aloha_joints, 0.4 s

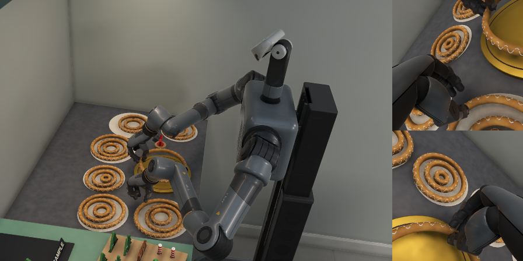R joints 24 42 -48 120 23 -87 61, 500 -113 66, -18 -1 -98, 98 0 -18, 6, tips 16 30 123, 24 53 124, 6 53 123, -13 42 57. L joints 23 55 -56 129 26 -66 44, 453 89 51, -7 4 -100, -87 49 9, 24, tips 17 -27 123, 25 -67 125, 6 -67 125, -13 -40 66. Torso joints 671. Base. Camera 267 1317 1233, 1 -82 -57, -99 -9 11
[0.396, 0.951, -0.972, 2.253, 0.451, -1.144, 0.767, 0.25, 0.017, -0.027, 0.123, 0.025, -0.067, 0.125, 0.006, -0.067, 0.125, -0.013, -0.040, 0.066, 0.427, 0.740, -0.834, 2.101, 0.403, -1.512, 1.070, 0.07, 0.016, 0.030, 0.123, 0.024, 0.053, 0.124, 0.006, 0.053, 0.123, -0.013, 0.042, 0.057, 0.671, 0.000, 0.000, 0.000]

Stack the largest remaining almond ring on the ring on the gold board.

[0.396, 0.951, -0.972, 2.253, 0.451, -1.144, 0.767, 0.25, 0.016, -0.026, 0.123, 0.025, -0.067, 0.125, 0.006, -0.068, 0.125, -0.013, -0.040, 0.066, 0.420, 0.739, -0.834, 2.094, 0.405, -1.497, 1.068, 0.00, 0.020, 0.058, 0.112, 0.023, 0.040, 0.119, 0.006, 0.042, 0.117, -0.013, 0.041, 0.057, 0.670, 0.000, 0.000, 0.000]
